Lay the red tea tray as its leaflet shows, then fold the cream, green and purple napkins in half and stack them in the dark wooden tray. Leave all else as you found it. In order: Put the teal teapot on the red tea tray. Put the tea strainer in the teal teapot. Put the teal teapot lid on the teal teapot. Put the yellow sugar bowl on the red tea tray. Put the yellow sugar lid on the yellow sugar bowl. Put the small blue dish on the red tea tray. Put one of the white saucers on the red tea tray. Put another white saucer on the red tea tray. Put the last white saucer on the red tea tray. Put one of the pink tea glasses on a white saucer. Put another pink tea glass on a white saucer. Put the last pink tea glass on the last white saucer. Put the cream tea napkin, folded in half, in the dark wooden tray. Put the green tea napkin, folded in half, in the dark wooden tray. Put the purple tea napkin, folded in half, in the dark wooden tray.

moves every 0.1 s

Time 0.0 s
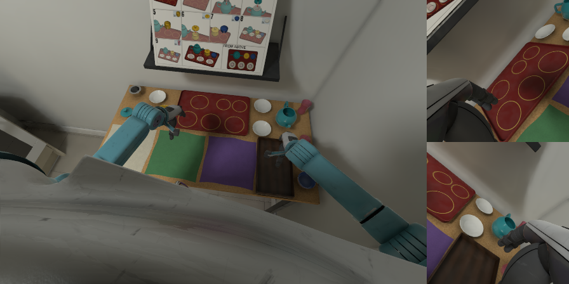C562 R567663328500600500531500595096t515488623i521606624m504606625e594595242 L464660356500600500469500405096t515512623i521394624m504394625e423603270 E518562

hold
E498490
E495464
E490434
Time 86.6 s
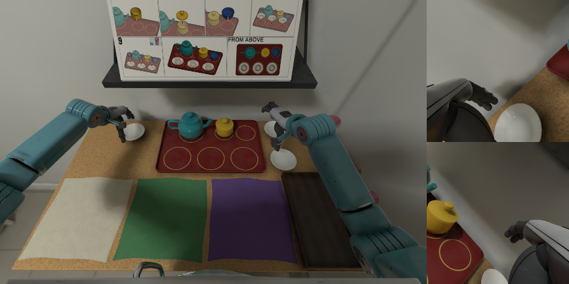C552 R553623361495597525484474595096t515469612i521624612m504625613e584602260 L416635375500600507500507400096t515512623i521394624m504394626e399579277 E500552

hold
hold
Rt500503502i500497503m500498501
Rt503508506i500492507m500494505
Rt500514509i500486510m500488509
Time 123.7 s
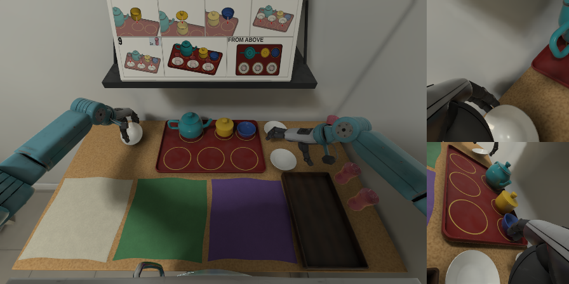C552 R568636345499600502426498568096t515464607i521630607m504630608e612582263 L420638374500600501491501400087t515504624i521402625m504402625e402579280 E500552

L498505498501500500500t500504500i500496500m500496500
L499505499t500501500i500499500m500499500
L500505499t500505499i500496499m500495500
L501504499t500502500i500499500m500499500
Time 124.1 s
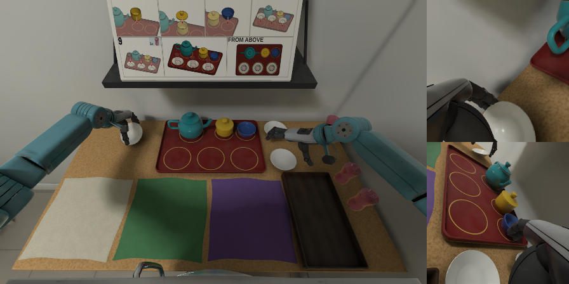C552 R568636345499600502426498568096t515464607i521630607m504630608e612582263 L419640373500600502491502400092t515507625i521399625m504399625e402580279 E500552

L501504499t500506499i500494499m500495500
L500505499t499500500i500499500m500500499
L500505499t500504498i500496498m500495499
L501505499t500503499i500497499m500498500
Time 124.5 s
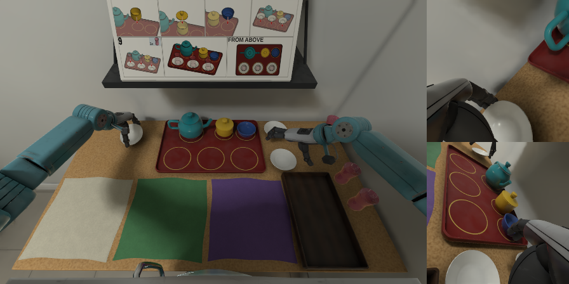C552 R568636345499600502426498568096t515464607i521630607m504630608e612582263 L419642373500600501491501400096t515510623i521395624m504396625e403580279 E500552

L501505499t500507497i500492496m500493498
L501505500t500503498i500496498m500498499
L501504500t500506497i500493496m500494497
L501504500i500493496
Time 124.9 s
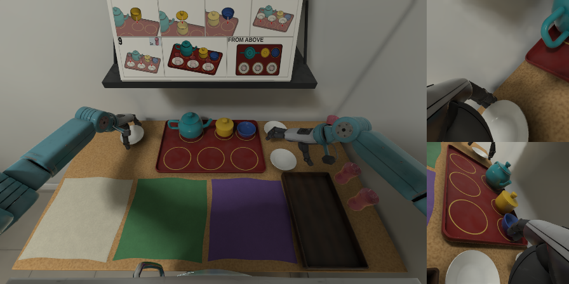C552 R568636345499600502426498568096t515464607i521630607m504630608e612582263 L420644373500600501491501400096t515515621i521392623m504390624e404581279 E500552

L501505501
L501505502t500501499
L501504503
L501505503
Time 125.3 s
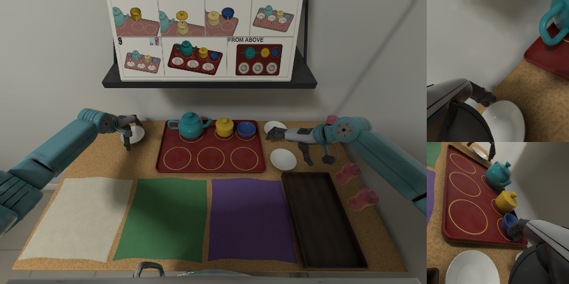C552 R568636345499600502426498568096t515464607i521630607m504630608e612582263 L420646374500600501491501400096t515519619i521389622m504386622e405581280 E500552

L501504503
hold
hold
L498499501t500499500i500499498m500501500
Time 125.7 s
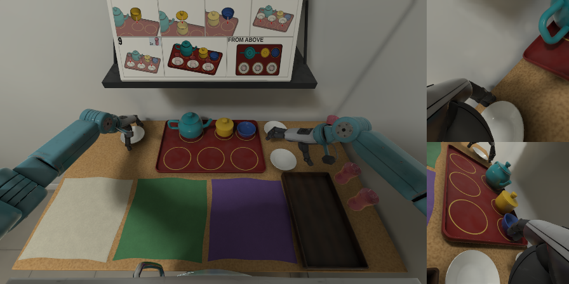C552 R568636345499600502426498568096t515464607i521630607m504630608e612582263 L421647374500600501491501400096t515519619i521389622m504386622e407581281 E500552

L497499501501500500500i500497498
L496499502i500497498
L496500502501501500500t500500501i500497498
L496500503
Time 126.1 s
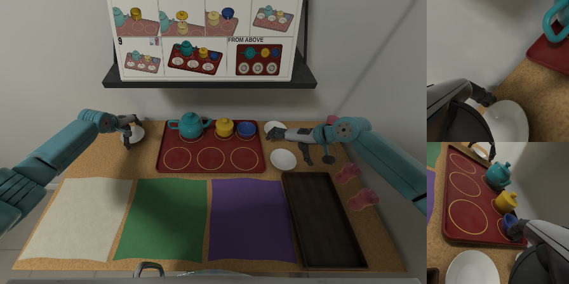C552 R568636345499600502426498568096t515464607i521630607m504630608e612582263 L419647375500600502491502400096t515518619i521390622m504387622e406581281 E500552

L496500502
L497499502501500499500
L498499502
hold
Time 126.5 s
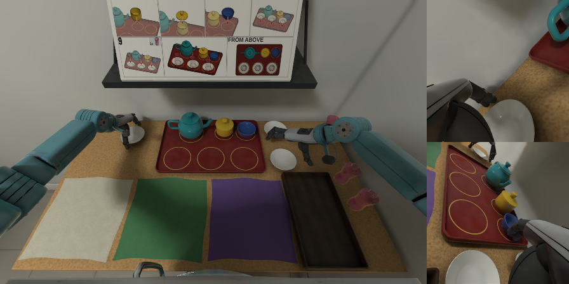C552 R568636345499600502426498568096t515464607i521630607m504630608e612582263 L418647376501600504490504401096t515519620i521391623m504387622e407581281 E500552

hold
hold
Lt500493503i500508502m500505503
Lt500488505i500514503m500511504
Lt500488504i501513502m500512503
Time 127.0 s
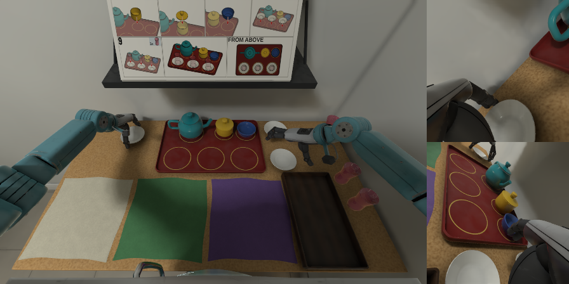C552 R568636345499600502426498568096t515464607i521630607m504630608e612582263 L418647376501600504490504401096t515513622i520401626m504392624e407581282 E500552

Lt500489502i501502500m500511501
L499501500t501501499i500493498m500511500
Lt501495502i500498500m500499500
Lt500491503i499506501m500498500
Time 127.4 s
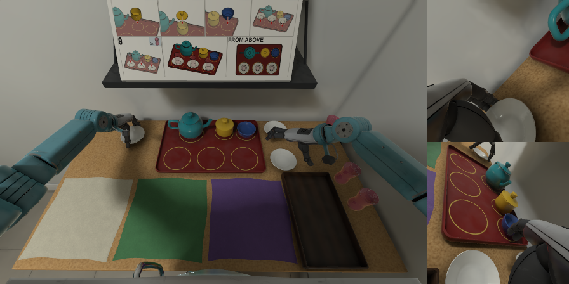C552 R568636345499600502426498568096t515464607i521630607m504630608e612582263 L417647376501600503490504401096t516512623i521398625m504404625e407580282 E500552

Lt500485504i500508502m500499501
Lt500485503i500507501
Li500508501m500503500
Li499510501
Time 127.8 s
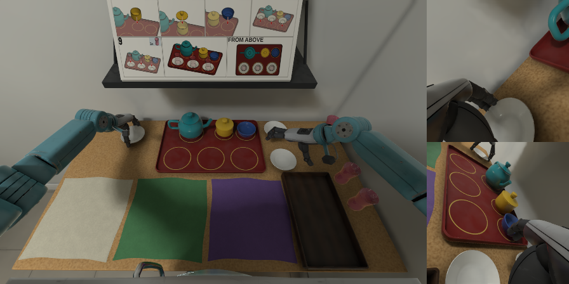C552 R568636345499600502426498568096t515464607i521630607m504630608e612582263 L418647376501600503490504401091t515507625i521400626m504401626e407580282 E500552

hold
hold
hold
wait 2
L500499500
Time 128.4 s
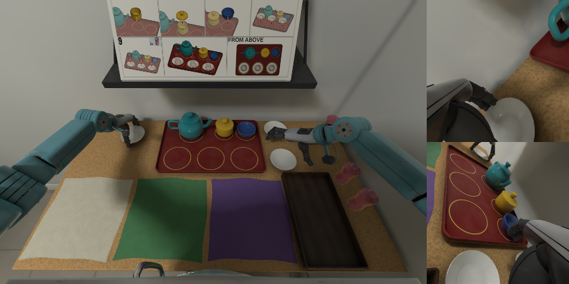C552 R568636345499600502426498568096t515464607i521630607m504630608e612582263 L418647376501600503490504401091t515507624i521401625m504403625e407580282 E500552

L500497500
L500496499
L500495499
L500494499
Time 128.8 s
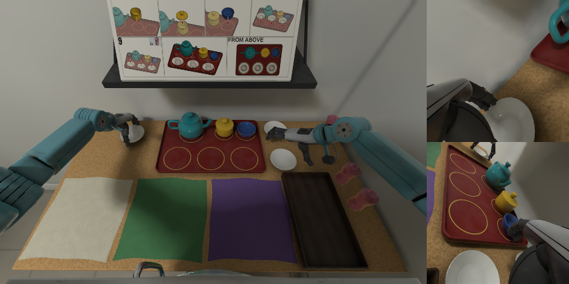C552 R568636345499600502426498568096t515464607i521630607m504630608e612582263 L418645376501600504490504401090t515507624i521401625m504402625e406580281 E500552

L500494500
L500495500
L500495500
hold
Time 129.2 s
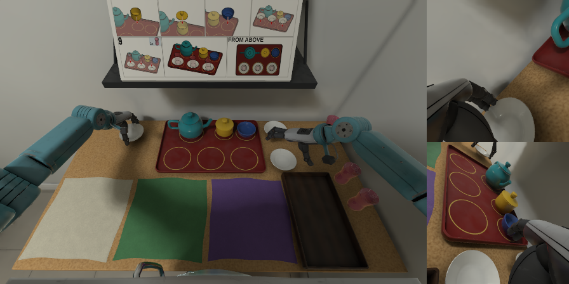C552 R568636345499600502426498568096t515464607i521630607m504630608e612582263 L418643376501600504490504401090t515507624i521401625m504402625e404580280 E500552

L500499499
hold
hold
L502498497500501500500
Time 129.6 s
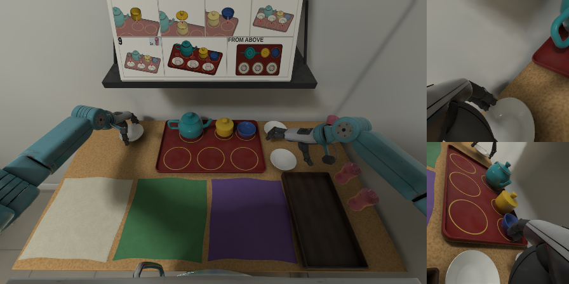C552 R568636345499600502426498568096t515464607i521630607m504630608e612582263 L418643375501600504490504401090t515507624i521401625m504402625e404580280 E500552

L505496493500503501500t501489502i500509502
L506495489500504501500
L508495486500505500500
L511493484500507500500
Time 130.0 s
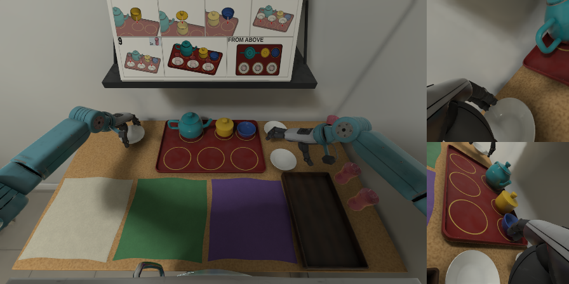C552 R568636345499600502426498568096t515464607i521630607m504630608e612582263 L421641370500600504483504402090t515507624i521400625m504402625e400581276 E500552

L514494482499509500500
L517496482499511500500
L519498483500512500500
L521499484500512499500
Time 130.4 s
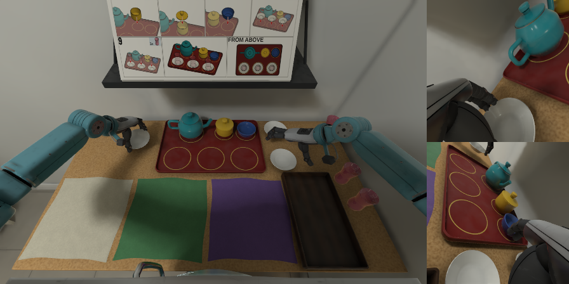C552 R568636345499600502426498568096t515464607i521630607m504630608e612582263 L427639364500600504469504405090t515507624i521400625m504402625e396581272 E500552

L521500484499512499500
L521500484499512500500
L521500484500512500500
L521500485500512500500
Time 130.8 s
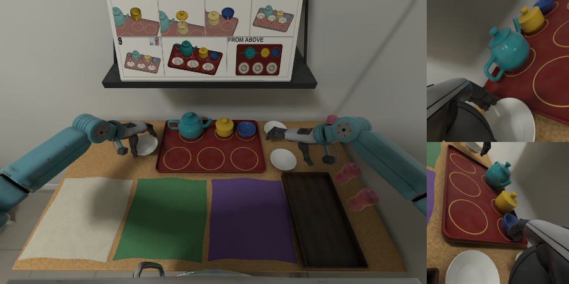C552 R568636345499600502426498568096t515464607i521630607m504630608e612582263 L438639356501600503451503413090t515507624i521400625m504402625e394581269 E500552

L521500486500512500500
L524500488500512499500
L527501491499512499500
L529501495499511500500
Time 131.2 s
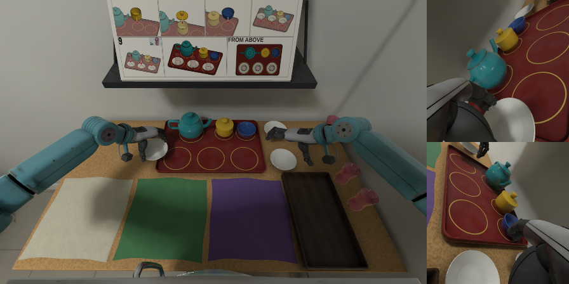C552 R568636345499600502426498568096t515464607i521630607m504630608e612582263 L447639351502600503437503422090t515507624i521400625m504402625e396582270 E500552

L529501496500511500500
L526500496500510499500
L524500497500509499500
L521502498500507500500
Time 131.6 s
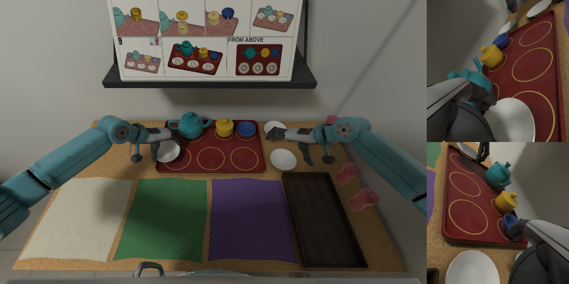C552 R568636345499600502426498568096t515464607i521630607m504630608e612582263 L460640350503600502425504433090t515507624i521400625m504402625e401584274 E500552

L518504498500505500500e508500507
L514506499500503500500
L511507499500502500500
L509508499t501490502i499511502
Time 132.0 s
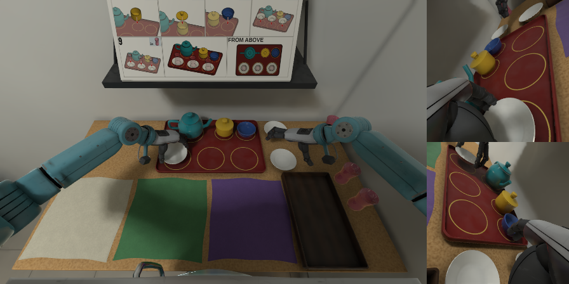C552 R568636345499600502426498568096t515464607i521630607m504630608e612582263 L465643349503600502422503437090t515507624i521400625m504402625e404584276 E500552

L506506500
L503503500
hold
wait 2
L500501500
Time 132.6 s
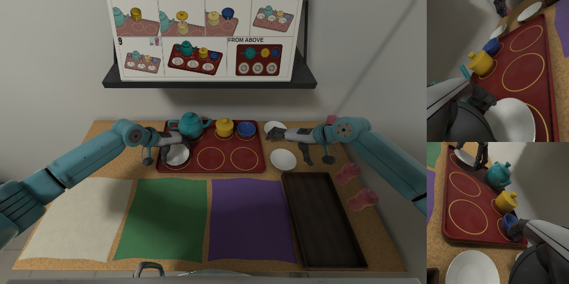C552 R568636345499600502426498568096t515464607i521630607m504630608e612582263 L467644349503600502422503437091t516507624i521401626m504403625e406585276 E500552

L500502500
L500503500
L500503500
L500503500
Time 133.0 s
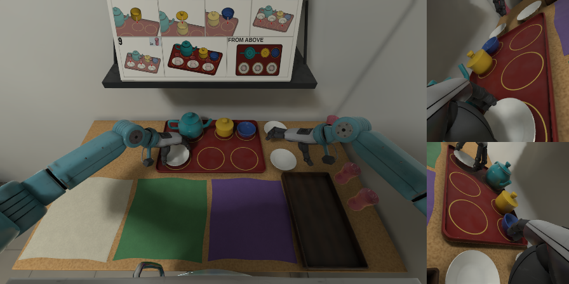C552 R568636345499600502426498568096t515464607i521630607m504630608e612582263 L467645349503600502423503437091t516507624i521401626m504403625e406586276 E500552

L500503500500500499500
L500504500
L500504500t499489502
L500499500
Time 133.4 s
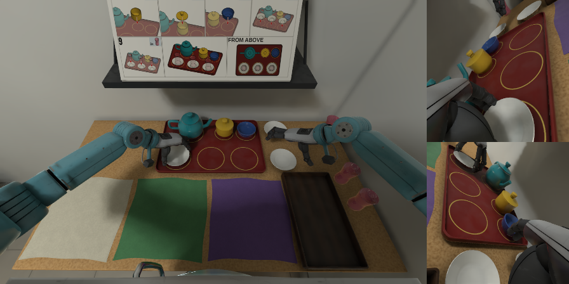C552 R568636345499600502426498568096t515464607i521630607m504630608e612582263 L467646349504600502423504437091t516508624i521401626m504403625e406586276 E500552

hold
L499500500
hold
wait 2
Lt501492502i500507502
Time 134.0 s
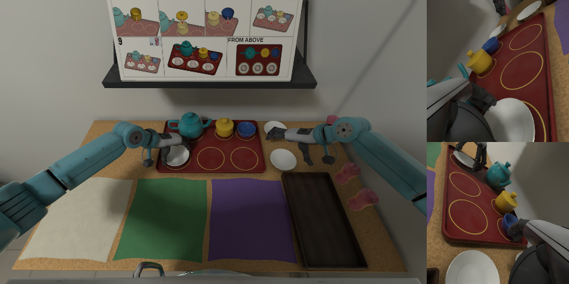C552 R568636345499600502426498568096t515464607i521630607m504630608e612582263 L467646349503600502423504437091t515508624i521401626m504403625e406586276 E500552

Lt500497500i500502500m500501500
Lt500501500i500499500m500499500
Lt500501500m500498500
Lt500501500i500498500m500497500
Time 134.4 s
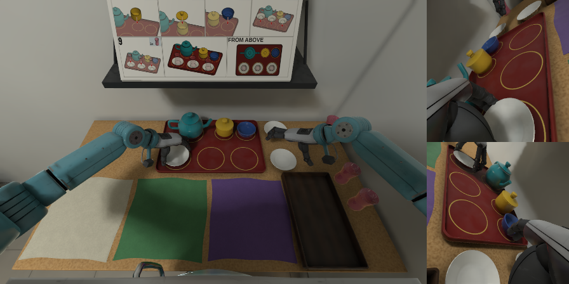C552 R568636345499600502426498568096t515464607i521630607m504630608e612582263 L467646349503600502423504437094t515510624i521399625m504402625e406586276 E500552

Lt500501500m500497500
Lt500505498i500495498m500493500
Lt500510495i500491496m500488497
Lt501507496
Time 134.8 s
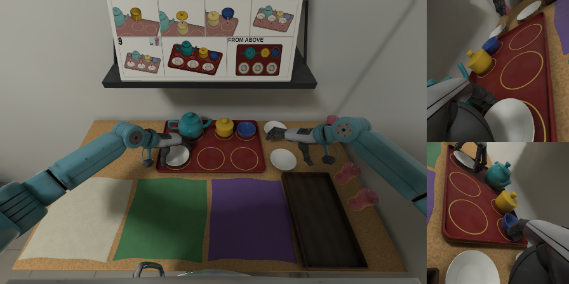C552 R568636345499600502426498568096t515464607i521630607m504630608e612582263 L467646349503600502423504437096t515514622i521394624m504394625e406586276 E500552

hold
Li500498499
hold
hold
hold
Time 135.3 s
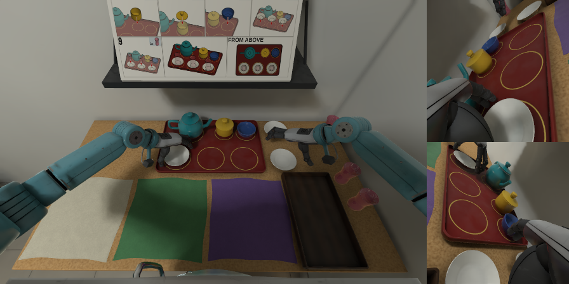C552 R568636345499600502426498568096t515464607i521630607m504630608e612582263 L467646349503600502423504437096t516518619i521389621m504388622e406586276 E500552

R500502500t500505505i500495504m500495504 L500495500
R500503500t500508507i500493507m500492507 L500489500
R499505499t500510509i500491508m500491508 L499483500500499500500
R499505499t500503502i500499500m500500499 L497480500500498500500
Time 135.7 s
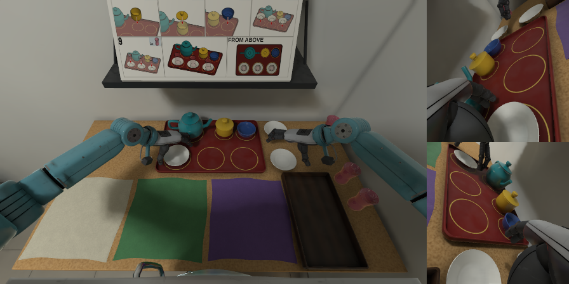C552 R568637345499600502426498568096t515469612i521625612m504625613e611583263 L467643349503600502423504437096t516518619i521389621m504388622e405585276 E500552

R500505499501500501500t500497498i500497502m500498501 L489482498501494500500
R500506500t500502501i500494505m500494505 L480486496501490499500
R500506500t500508505i500489508m500489509 L472491494501486498500
R499506500t500510506i500494504m500495504 L469493495502484498500
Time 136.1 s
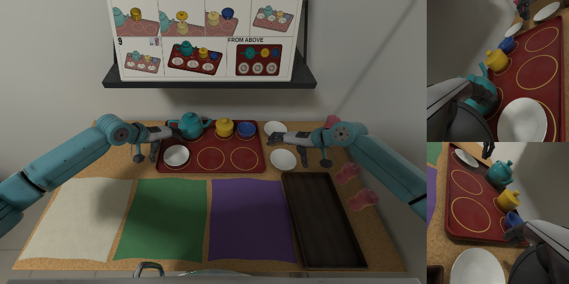C552 R568640345498600502426497568096t515474615i521617618m504618619e611584262 L459635348504600504433506426096t516518619i521389621m504388622e397583271 E500552

R500507500t500508505i500496502m500497502 L468494495503484499500
R500507499t501500500i500496502m500498500 L467493494503484499500
R500506499t500494496i500498501m500497501 L463494494502483499500
R500506500t500498498 L460495494502483499500
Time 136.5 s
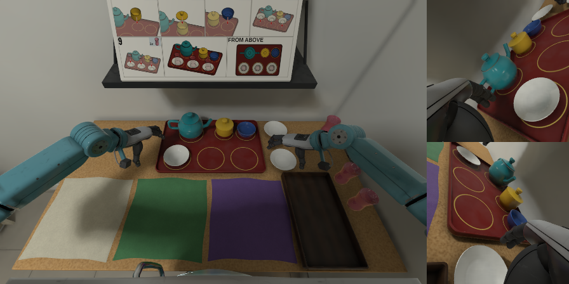C552 R568643345498600503426497568096t515478618i521611621m504614621e610585262 L444632345505599509453510412096t516518619i521389621m504388622e389582261 E500552

R499506500t500502501i500499500m500501500 L459495495503485499500
R500505500t500507503i500496501m500499500 L460495495503486499500
R500505500t500503502i500501500m500499501 L463496496502487500500
R500504500t500501500i500501500 L467497496502488500500
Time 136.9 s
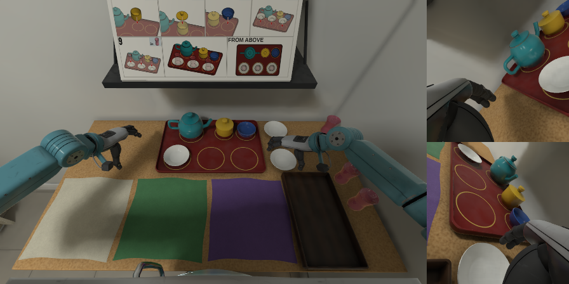C552 R568645345498600503426497567096t515481619i521610621m504612621e609585262 L427630344504599514473515405096t516518619i521389621m504388622e382578252 E500552

R500504500t500505501i500497501m500497501 L470497496501489500500
R500504500t500501500i500501500m500500501 L474497497501491500500
R500504500i500501500m500501500 L478498498501492500500
R500503500t500498500 L483498498501494500500
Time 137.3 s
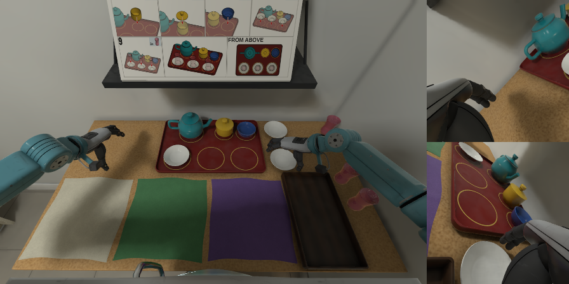C552 R568647345498600503426497568096t515483620i521611621m504612623e608586262 L415629342502599516488516402096t516518619i521389621m504388622e378575246 E500552

L490499499501496500500
hold
L500500500500500500500
hold
hold
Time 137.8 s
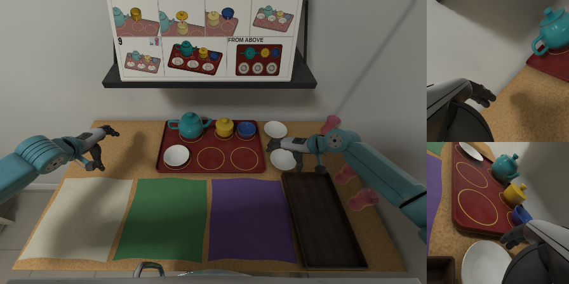C552 R568647345498600503426497568096t515482620i521611621m504612622e608586262 L412629342502598517491517402096t516518619i521389621m504388622e378574245 E500552

Rt500502502i500496502m500496502
Rt500508504i500491504m500491503
Rt500512504i500488504m500487503
Rt500514503i500489502m500488501
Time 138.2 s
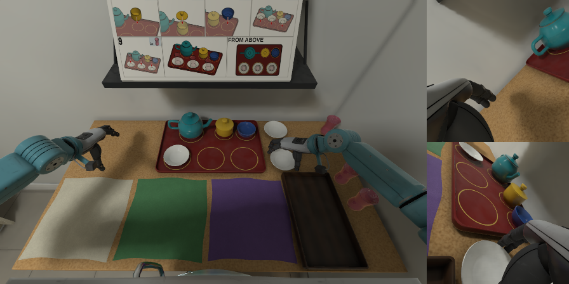C552 R568647345498600503426497568096t515489623i521603625m504604625e608586262 L412629342501599517491517402096t516518619i521389621m504388622e378574245 E500552

Ri500491500m500489500
Rt500496499i500499501m500501500
Rt500500501i500496502m500502501
Rt501507502i500494502m500501500
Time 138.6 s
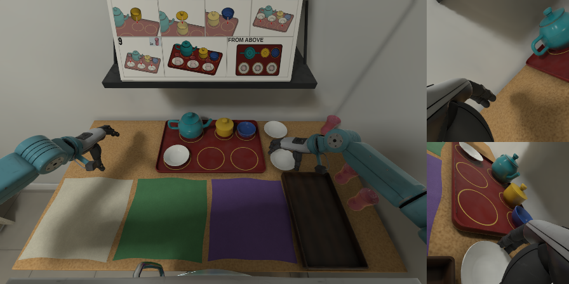C552 R568647345498600503426497568095t515490624i521599626m504600626e608586262 L413629342501598517491517402096t516518619i521389621m504388622e378574245 E500552

Rt501510502i500492501m500498500
Rt500512503i500491501m500495500
Rt500513503i500490501m500495500
hold
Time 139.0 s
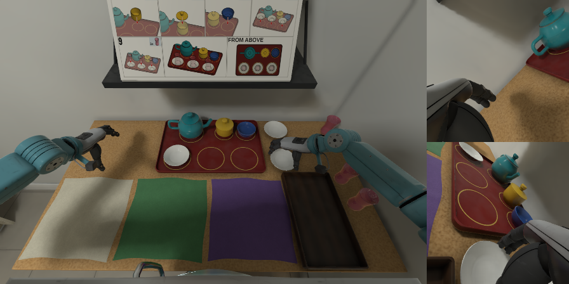C552 R568647345498600502426497568091t515491624i521598626m504596625e608586262 L413629342501598517491517402096t516518619i521389621m504388622e378574245 E500552

hold
hold
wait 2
R500497500
R500494501
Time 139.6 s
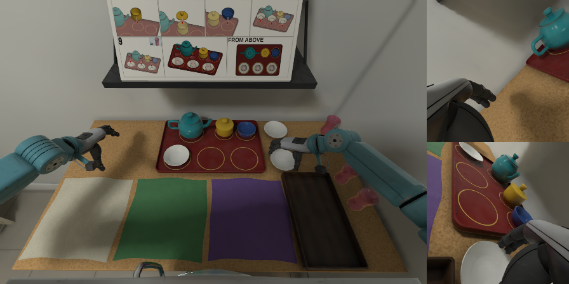C552 R568647345498600502426497568090t515492624i521598626m504596625e609586262 L413629342501599517491517402096t516518619i521389621m504388622e378575245 E500552

R501489501
R500486501
R495485501
R488486501
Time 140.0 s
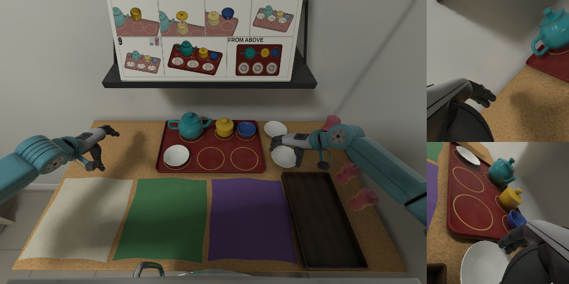C552 R567641345498600503426497568090t515492624i521598626m504596625e610584262 L412629342501598517491517402096t516518619i521389621m504388622e378574245 E500552

R480491502500499501500
R473496502
R470499502500499500500
R469500502
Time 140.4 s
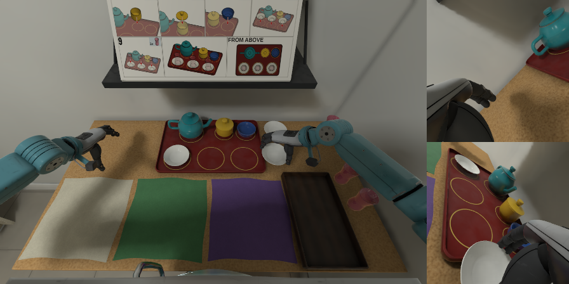C552 R557639346497600503426496567090t515492624i521598626m504596625e606586265 L412629342501599517491517402096t516518619i521389621m504388622e378574245 E500552

R469499502500499500500
R469499502
R469499503500499500500
R469500502
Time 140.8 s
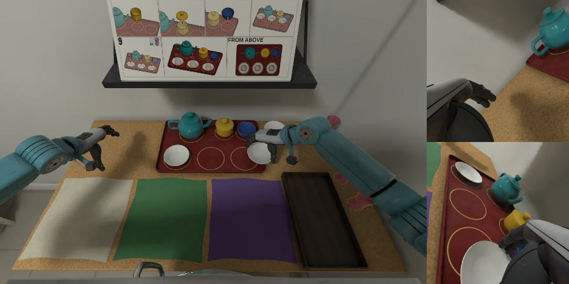C552 R543639347498600502425497566090t515492624i521598626m504596625e599589270 L412629342501599517491517402096t516518619i521389621m504388622e378575245 E500552

R469500502500499500500
R469500501
R469501501500499500500t501511503i499490501
R470501501
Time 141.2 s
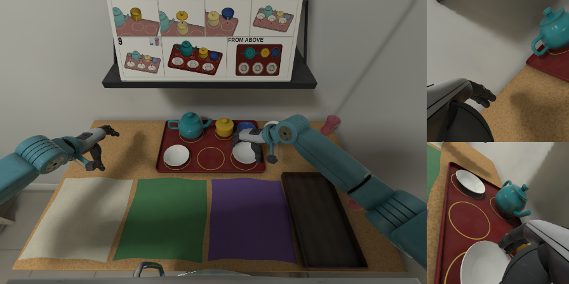C552 R530639348498600502424497565091t515491624i521597626m504596625e591591274 L413629342501599517491517402096t516518619i521389621m504388622e378575245 E500552

R470500501
R469500501
R470501501
R471501500500499500500
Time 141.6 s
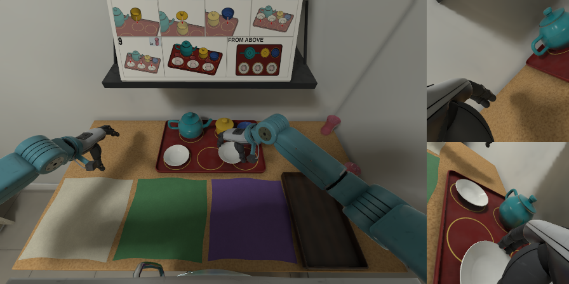C552 R516640348498600502424497564091t515491624i521597625m504596625e582592277 L413629342501599517491517402096t516518619i521389621m504388622e378575245 E500552

R474500500
R476501501
R479503501
R481504500
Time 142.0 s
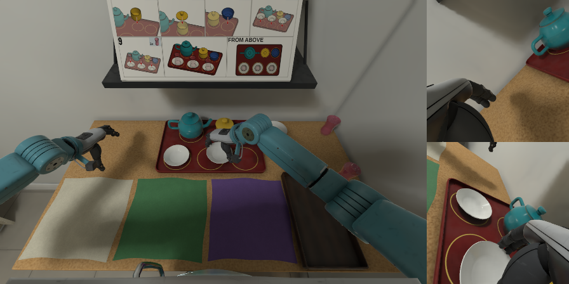C552 R507640348498600502423497564090t515491624i521597625m504596625e574592279 L413629342501599517491517402096t516518619i521389621m504388622e378575245 E500552

R485505500
R488506500
R490505500
R492504500
